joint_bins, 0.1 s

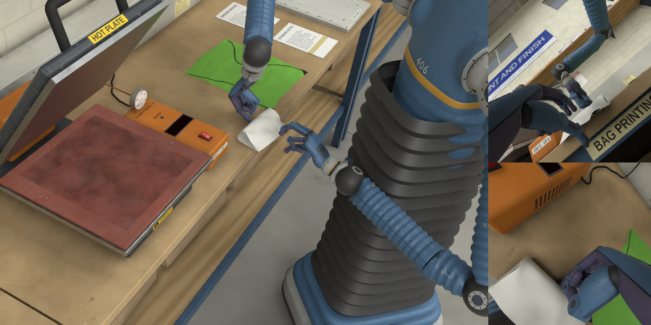R joints 84 60 -108 129 -113 77 -61, 477 -235 879, -34 37 -86, 60 -63 -50, 0, tips 22 47 90, 15 42 142, 7 34 80, -9 31 71. L joints 4 33 -60 125 -95 -15 111, 394 -128 868, 56 -72 -41, -26 33 -91, 50, tips 15 -9 144, 24 -73 142, 7 -74 142, -9 -31 70. Torso joints 457. Camera 1073 1243 2157, -27 -68 -68, -95 28 11

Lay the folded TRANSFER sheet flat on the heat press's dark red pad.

128 128 128 128 128 128 128 0 128 128 128 128 128 128 128 128 128 128 128 128 138 129 117 122 112 114 146 105 128 128 128 128 128 128 128 128 128 128 128 128 128
